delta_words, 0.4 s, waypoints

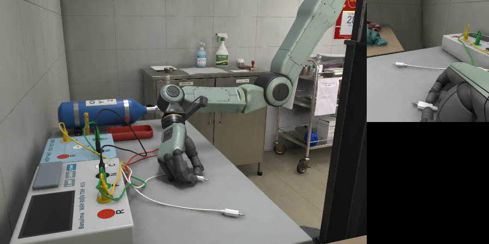R 34 387 754, 49 83 -25, -44 -1 -90, 0, tips 22 41 128, 25 68 130, 8 53 87, -14 49 78. Base. Camera 385, 0 29 96, 100 0 0

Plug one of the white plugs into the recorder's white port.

R right 2 up 12 tipright 1 open 1t501507497i501493497m500500495r501500495 B500500500
